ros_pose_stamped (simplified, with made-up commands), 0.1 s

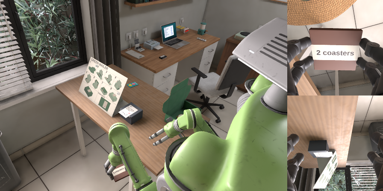R 392 -119 209, 54 -1 -84, 0 100 -1, 116, tips 19 -66 147, 18 66 147, -18 66 147, -18 -66 147. L 417 137 127, 0 0 -100, 25 97 0, 75, tips 19 46 147, 18 -45 147, -18 -45 147, -18 46 147. Base. Camera 17 446 953, 54 -58 -60, -70 -72 7
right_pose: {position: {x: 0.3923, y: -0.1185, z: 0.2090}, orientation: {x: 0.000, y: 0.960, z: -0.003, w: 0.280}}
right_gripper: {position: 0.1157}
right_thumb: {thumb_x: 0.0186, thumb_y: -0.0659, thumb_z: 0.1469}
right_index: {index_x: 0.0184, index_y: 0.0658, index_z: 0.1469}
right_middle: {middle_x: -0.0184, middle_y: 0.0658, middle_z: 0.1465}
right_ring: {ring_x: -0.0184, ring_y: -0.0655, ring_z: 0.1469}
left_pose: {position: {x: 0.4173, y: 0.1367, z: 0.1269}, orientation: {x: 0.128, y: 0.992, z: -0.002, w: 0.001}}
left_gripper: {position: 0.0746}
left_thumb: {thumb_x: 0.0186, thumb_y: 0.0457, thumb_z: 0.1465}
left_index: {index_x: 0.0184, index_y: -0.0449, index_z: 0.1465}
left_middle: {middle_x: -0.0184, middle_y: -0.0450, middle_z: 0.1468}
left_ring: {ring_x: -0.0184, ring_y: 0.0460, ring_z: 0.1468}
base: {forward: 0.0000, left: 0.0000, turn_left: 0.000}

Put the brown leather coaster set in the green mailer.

right_pose: {position: {x: 0.3918, y: -0.1204, z: 0.2089}, orientation: {x: 0.000, y: 0.960, z: -0.002, w: 0.280}}
right_gripper: {position: 0.1154}
right_index: {index_x: 0.0184, index_y: 0.0657, index_z: 0.1470}
right_middle: {middle_x: -0.0184, middle_y: 0.0659, middle_z: 0.1466}
right_ring: {ring_x: -0.0184, ring_y: -0.0657, ring_z: 0.1471}
left_pose: {position: {x: 0.4169, y: 0.1349, z: 0.1276}, orientation: {x: 0.128, y: 0.992, z: 0.000, w: 0.001}}
left_gripper: {position: 0.0596}
left_thumb: {thumb_x: 0.0186, thumb_y: 0.0325, thumb_z: 0.1457}
left_index: {index_x: 0.0184, index_y: -0.0241, index_z: 0.1445}
left_middle: {middle_x: -0.0184, middle_y: -0.0298, middle_z: 0.1459}
left_ring: {ring_x: -0.0184, ring_y: 0.0295, ring_z: 0.1459}
base: {forward: -0.0010, left: -0.0287, turn_left: 0.003}
